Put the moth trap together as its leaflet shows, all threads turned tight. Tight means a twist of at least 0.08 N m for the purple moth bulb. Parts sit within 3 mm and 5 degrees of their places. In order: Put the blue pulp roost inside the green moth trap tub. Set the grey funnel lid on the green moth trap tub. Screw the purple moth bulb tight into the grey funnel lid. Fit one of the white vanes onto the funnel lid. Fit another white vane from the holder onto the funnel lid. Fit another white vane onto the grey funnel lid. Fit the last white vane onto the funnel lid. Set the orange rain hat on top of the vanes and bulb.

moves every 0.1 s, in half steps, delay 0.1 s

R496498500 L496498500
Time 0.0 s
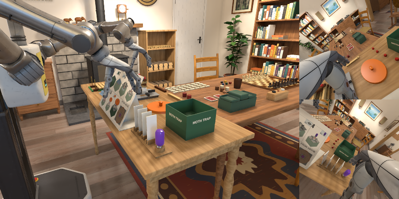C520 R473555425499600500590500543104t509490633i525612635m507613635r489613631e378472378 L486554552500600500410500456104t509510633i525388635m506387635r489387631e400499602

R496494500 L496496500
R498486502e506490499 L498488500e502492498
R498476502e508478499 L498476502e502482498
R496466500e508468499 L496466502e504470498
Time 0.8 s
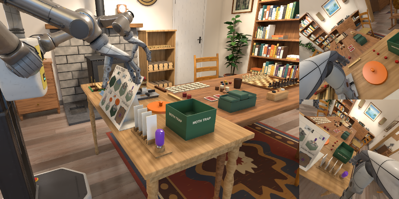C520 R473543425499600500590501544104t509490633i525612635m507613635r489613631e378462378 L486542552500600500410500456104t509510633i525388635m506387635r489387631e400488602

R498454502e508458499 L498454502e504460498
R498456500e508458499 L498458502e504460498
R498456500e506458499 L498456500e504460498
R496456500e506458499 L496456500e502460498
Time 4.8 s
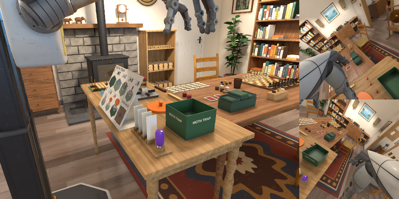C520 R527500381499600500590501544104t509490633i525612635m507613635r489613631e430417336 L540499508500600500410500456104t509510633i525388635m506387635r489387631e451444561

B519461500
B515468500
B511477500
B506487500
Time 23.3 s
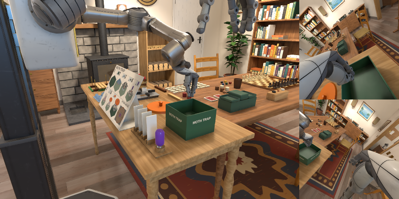C520 R542500370499600500590501544104t509490633i525612635m507613635r489613631e447417323 L548574472500600500421500439000t518455635i526444636m507446635r489456567e484487524

L470488545t500501499i500499500m500497500r500500501
L452490578t498510500i501491500m500487501r500501503
L440496601t497519500i502480501m501479501r500501504
L433500614t497518500i500482500m500482500e455488604
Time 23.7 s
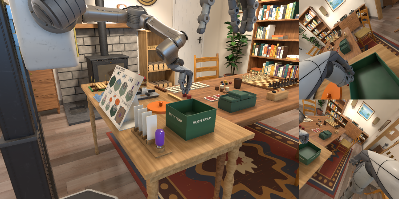C520 R542500370499600500590501544104t509490633i525612635m507613635r489613631e447417323 L540573486501600500421501439012t516463634i527436636m507434636r489457570e480483538

L431502616i499487500r500500502
L429504616500498502500
L429506614
L431506614m500499500
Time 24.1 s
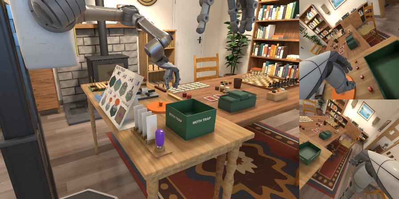C520 R542500370499600500590501544104t509490633i525612635m507613635r489613631e447417322 L528574507501600500421500438035t514475634i526424636m507424635r489457571e471481555

L431506614
L431504616500498502500
L429506616
L431506614
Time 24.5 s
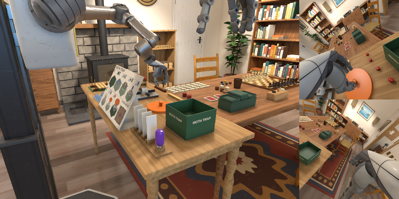C520 R542500370499600500590501544104t509490633i525612635m507613635r489613631e447417322 L512575534500600500422500438036t514475634i526423636m507423635r489457571e449476577

L431506614
L431504614500498500500
L431504614
L431504614e401474538
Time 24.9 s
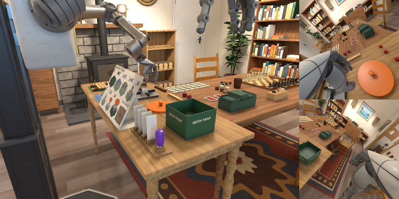C520 R542500370499600500590500544104t509490633i525612635m507613635r489613631e448417322 L498577557500600500422500437036t514475634i526423636m507423635r489457571e428472589

L429506614e404474530
L429506612502498500500
L425506611
L418506603500498500500
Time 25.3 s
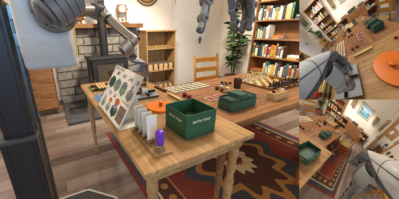C520 R542500370499600500590500544104t509490633i525612635m507613635r489613631e447418322 L485578578500600500423500437036t514475634i526423636m507423635r489457571e412468593

L408504596
L399506583500498500500
L387506570
L380504548e409480492
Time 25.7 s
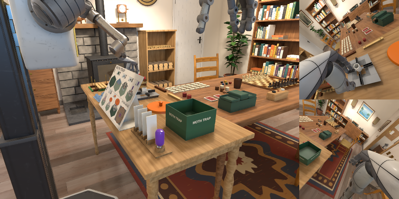C520 R541500370499600500590501544104t509490633i525612635m507613635r489613631e448418322 L462580598500600500423500436036t514475634i526423636m507423635r489457571e386464595

L372504531
L370504511500498500500
L375506498
L411504493
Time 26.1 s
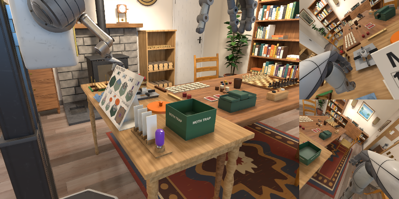C520 R541500370499600500590501544104t509490633i525612635m507613635r489613631e448417322 L436581602500600500424500435036t514475634i526423636m507423635r489457571e365460591

L451504494
L476504496
L480504496
L478502496
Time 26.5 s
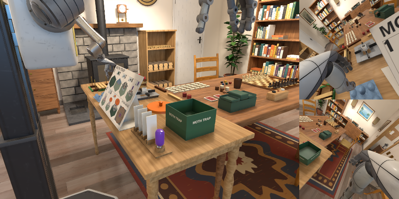C520 R542500370499600500590501544104t509490633i525612635m507613635r489613631e448417322 L429582601500600500424500435036t514475634i526423636m507423635r489457571e361459589

L476500496
L474502496
L476504496
L478504498e479506494
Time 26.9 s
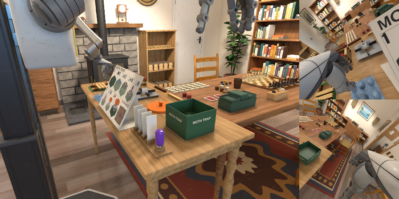C520 R541500370499600500590500544104t509490633i525612635m507613635r489613631e448417322 L423583600500600500424500435036t514475634i526423636m507423635r489457571e358458588

L478502498500498500500e475508492
L474502496e477504492
L478504496500500500500e486504495
L484512497e486514497
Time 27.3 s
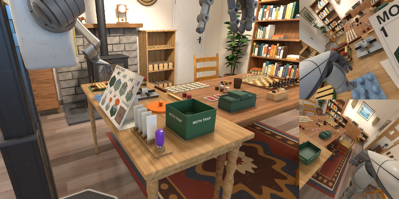C520 R541500370499600500590501544104t509490633i525612635m507613635r489613631e448418322 L419583600500600500424500435036t514475634i526423636m507423635r489457571e354459586

L488516499e486520499
L488518497e486522499
L488516497e482522498
L488516497e478522496
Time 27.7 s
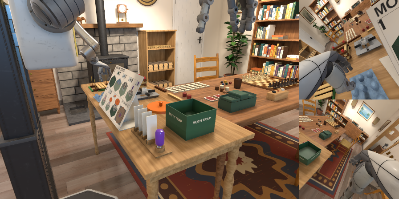C520 R541500370499600500590501544104t509490633i525612635m507613635r489613631e448418322 L417587600500600500424500435036t514475634i526423636m507423635r489457571e351462586

L486514499e480520496
L488516499e484522497
L488516499e486522497
L488516497e482520496
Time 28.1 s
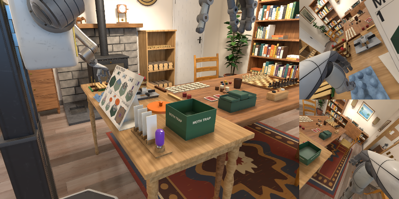C520 R541500370499600500590501544104t509490633i525612635m507613635r489613631e448418322 L414591600500600500424500435036t514475634i526423636m507423635r489457571e347468585

L490518497e482528496
L494528499e480544496
L496534498e475550494
L498524498e484540495
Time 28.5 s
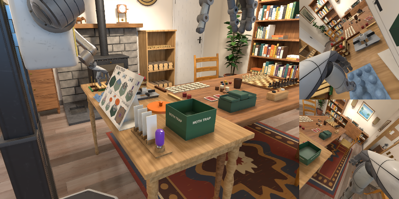C520 R541500370499600500590501544104t509490633i525612635m507613635r489613631e448418322 L413596600500600500424500435036t514475634i526423636m507423635r489457571e342476584

L500510500e488520495
L500502498e496508498
hold
hold
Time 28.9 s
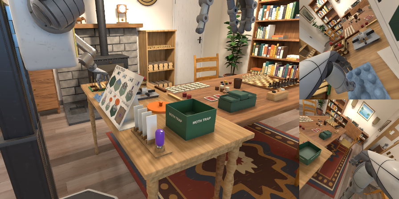C520 R541499370500600500590500544104t509490633i525612635m507613635r489613631e448418322 L413598600500600500424500435036t514475634i526423636m507423635r489457571e341478583

hold
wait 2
L500498498
L500498496
hold
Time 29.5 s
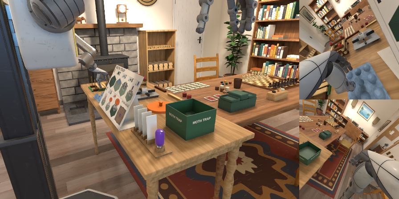C520 R541500370499600500590501544104t509490633i525612635m507613635r489613631e448418322 L413598599500600500424500435036t514475634i526423636m507423635r489457571e341478583

hold
L500516498
L500534496e481554490
L500550498e470578482
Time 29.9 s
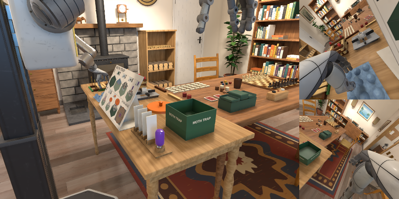C520 R542500370499600500590501544104t509490633i525612635m507613635r489613631e448418322 L414601599500600500424500435036t514475634i526423636m507423635r489457571e339483583

L498556498e470582478
L500548498e476574478
L500534498e480556480
L500516498e487530487
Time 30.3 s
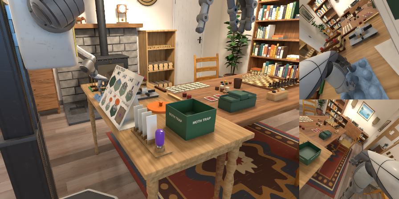C520 R541500370499600500590501544104t509490633i525612635m507613635r489613631e448418322 L413611599500600500424500435036t514475634i526423636m507423635r489457571e334498579

Le496508496
L498500498
hold
Lt500499500i500504499m500501500
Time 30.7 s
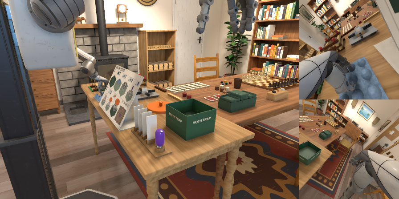C520 R542500370499600500590501544104t509490633i525612635m507613635r489613631e448418322 L413612599500600500424500435036t514475634i526423636m507423635r489457571e334499578

Lt501495500i500507499m500505500
hold
Li500504500m500505500
Lt501497500i500504500m500505500
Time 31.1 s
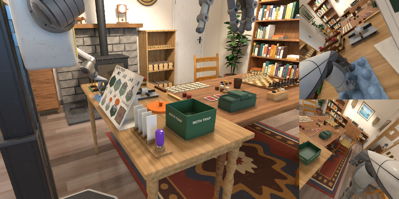C520 R541500370499600500590501544104t509490633i525612635m507613635r489613631e448418322 L413612599500600500424500435025t515470634i526430635m507428635r489457571e334499578

Lt501497500i500504500m500505500
Lt501496500i500504500m500505500
Li500504500m500505500
Lt501496500i500504500m500505500
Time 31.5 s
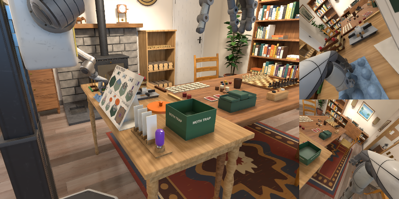C520 R541500370499600500590501544104t509490633i525612635m507613635r489613631e448418322 L413612599500600500424500435018t516468634i526435635m507433636r489457571e334499578

Lt500501500i500504500m500500499
Li500505500m500499499
Lt500495499i499501500m500503499
Lt501489498i499502499m500506499r500500497
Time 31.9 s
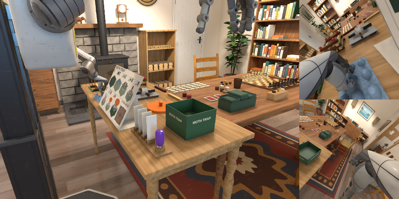C520 R542500370499600500590501544104t509490633i525612635m507613635r489613631e448418322 L413612599500600500424500435017t515469634i526438636m507434635r489457571e334499578

Lt501491498i499500499m500505499
L498494498t501491498i499502499r500500497
L500472498t501491498i499503499m499505498r500500497e490484497
L498444498t501491498r500500497e479468492
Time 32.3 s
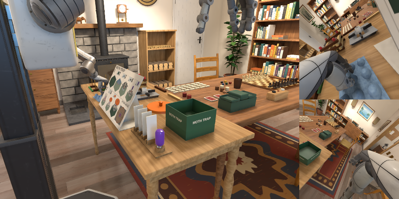C520 R541500370499600500590501544104t509490633i525612635m507613635r489613631e448418322 L413611599500600500424500435015t516467634i525436635m507435636r489457568e334499578

L496408500t501491498r500500497e482428498
Re500500500 L500382500500498498500t501490497i500504498m500506497r500500497e499388508
L522376500t501489497i500505498m500507497r500499497
L546386502500500500500t501489496r500499497
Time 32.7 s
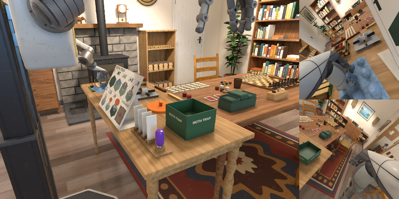C520 R541500370500600500590500544104t509490633i525612635m507613635r489613631e448418322 L415589599501600500425501434015t516467634i526437635m507435635r489456564e333478579

L577416506500502500500t501489497e556444525
L599446508t501489497r500499498e542510525
L611468511t500489497
L615484510t500489497r500499499
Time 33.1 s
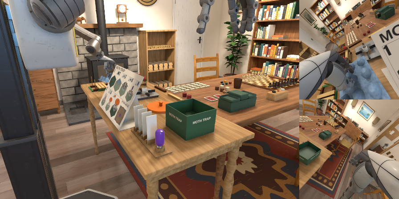C520 R542500370499600500590501544104t509490633i525612635m507613635r489613631e448418322 L431576601500600500424500435014t516467634i526437635m507435635r489455561e340473582

L622492500t500489497r500498499
L629492487500502498500t500489497
L630492467t500489497
L624492447502502498500t500489497
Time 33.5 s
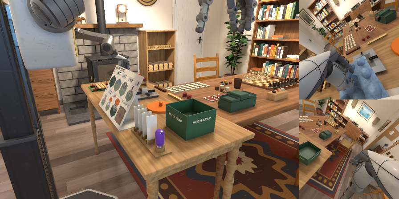C520 R541500370500600500590500544104t509490633i525612635m507613635r489613631e448418322 L456575600500600499424500435014t516467634i526437635m507435635r489453560e351496588

L612492428t500489497
L601490413t500489497e602584495
L588492400t500489497e601576490
L579494393502502500500t500489497e603568483
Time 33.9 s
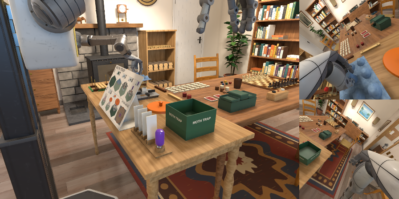C520 R542500370499600500590501544104t509490633i525612635m507613635r489613631e448418322 L482574582500600500423500436014t516467634i526437635m507435635r489453560e377518588

L573494388t500489497e605560479
L569494386500502500500t500489497e606556471
L567494384t500489497e607552465
L567494384t500489497e611546457
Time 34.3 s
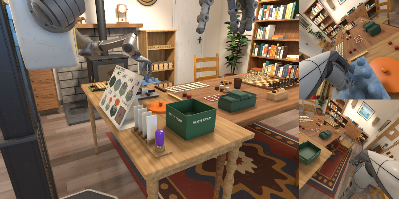C520 R542500370499600500590501544104t509490633i525612635m507613635r489613631e448418322 L497573559500600500423500437014t516467634i526437635m507435635r489453560e399530583

L567496384t500489497e612538452
L565496384500502498500t500489497m500507497e619508458
L565494384t500489497e628470471
L565494384t500489497e636442473
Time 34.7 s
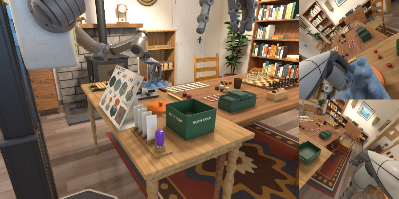C520 R542500370499600500590501544104t509490633i525612635m507613635r489613631e448418322 L511573535501600501422501437014t516467634i526437635m507435635r489453560e424532575

L565494386498502500500t500489497e639430460
L565494386t500489497e636424448
L565494386t500489497e631420435
L565494386t500489497e618438418
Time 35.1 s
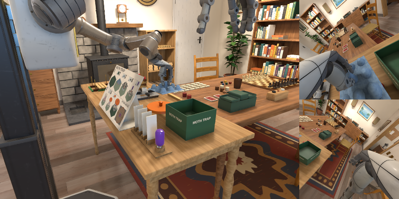C520 R542500370499600500590501544104t509490633i525612635m507613635r489613631e447418322 L524573514500600500422501438014t516467634i526437635m507435635r489453560e446521568

L565492386500502500500t500489497e602454405
L563494386t500489497e586476396
L563496388t500489497m499508497e577472391
L561502393t500489497e567470390
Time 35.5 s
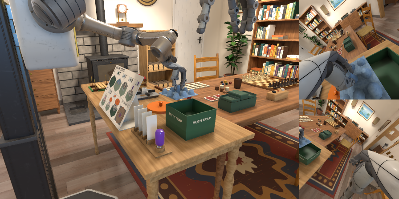C520 R542500370499600500590501544104t509490633i525612635m507613635r489613631e447417322 L538572490500600501421500438014t516467634i526437635m507435635r489453560e468511549

L551504409498502498500t500489497e554466401
L533508439t500489497e532478431
L517508468t500489497
L505506488t500489497
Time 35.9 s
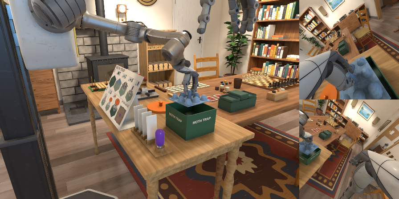C520 R542500369499600500590501544104t509490633i525612635m507613635r489613631e447417323 L549574473500600501421500439014t516467634i526437635m507435635r489453560e480504528

Lt500489497
Lt500489497i499503499
Lt500489497
Lt500489497
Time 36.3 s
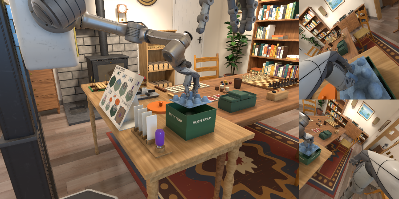C520 R542500370499600500590501544104t509490633i525612635m507613635r489613631e447417323 L549574473500600500421500439014t516467634i526437635m507435635r489453560e480505528

Lt500489497
Lt500489497
Lt500489497
L494498504t500489497
Lt499489497
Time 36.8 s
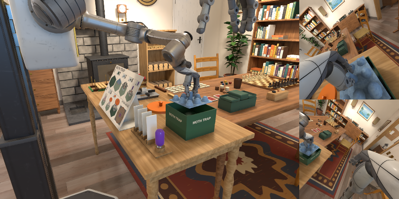C520 R542500370499600500590501544104t509490633i525612635m507613635r489613631e447417322 L549574472500600500421500439014t516467634i526437635m507435635r489453560e480505528

Lt499489497
Lt499489497m500508496
Lt499489497
L498500500t499490498
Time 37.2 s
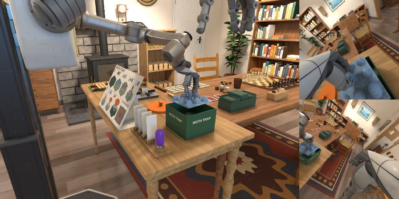C520 R542500370499600500590501544104t509490633i525612635m507613635r489613631e447417322 L549574473500600500421500439014t516467634i526437635m507435635r489453560e480505528

L500514500502504502500t499492498i499502499m499506497
L502532498504508502500t499493498i499501500m499505498r500501500
L502554498t499494498r500501501
L500572498500504500500t499494499i500501500m500504499r500501502
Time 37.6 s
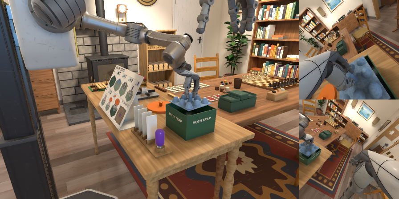C520 R542500370499600500590501544104t509490633i525612635m507613635r489613631e447417323 L550579472499600502419500442015t516467634i525437635m506435635r489453560e480507526

L498576500t499495499
L496570500t499495499r500501502
L498550502t499495499i500501500r500501502e500514478
L496536502t499495499m500504499e502504482
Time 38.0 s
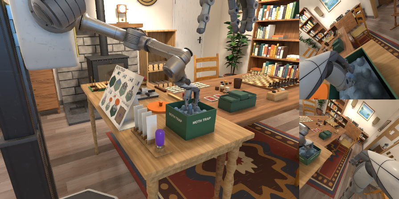C520 R542500370499600500590501544104t509490633i525612635m507613635r489613631e447417323 L550595472499600502418500442016t516468634i526437635m506435635r489455563e478514522

L498520502t499495499e503504486
L496516500t499495499r500500501e499512490
Lt499495499
Lt499495499
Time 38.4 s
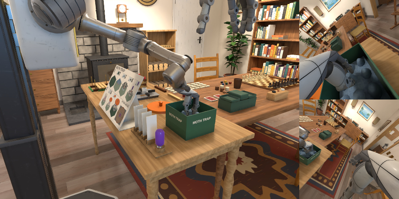C520 R542500370499600500590501544104t509490633i525612635m507613635r489613631e447417323 L550599472499600502418500442016t516468635i526437636m507435636r489455564e478515520

Lt499495499
L498498502t499495499r500500501
Lt499496499m500502499
Lt500499500i500501500m500501500r500501500
L496498500500498500500t500501500i500499500m500499500r500500499
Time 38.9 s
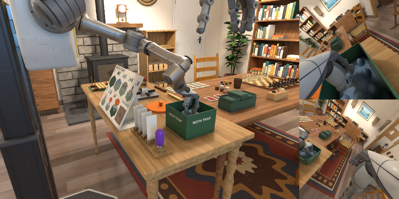C520 R542500370499600500590501544104t509490633i525612635m507613635r489613631e447417323 L550600472499600502418500442016t515468635i526437636m507435636r489455565e478515520

hold
L498494500500500500500t500501500i500498500m500499500
L498476500500502500500t500501500m500499500
L498454500t500503500i500497500m500497500
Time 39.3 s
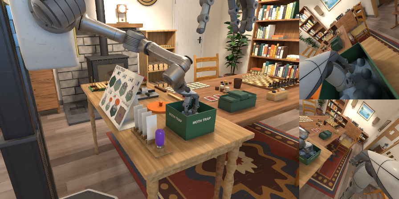C520 R542500370499600500590501544104t509490633i525612635m507613635r489613631e447417323 L550599472499600502419500442019t515469635i526436636m507434636r489455564e478515520

L498432502t499506500i500492500m500493500r500501502
L498418500t499506500i500490500m500491500r500501504
L498430500t500503500r500501505
L496452500m500497499r500501505
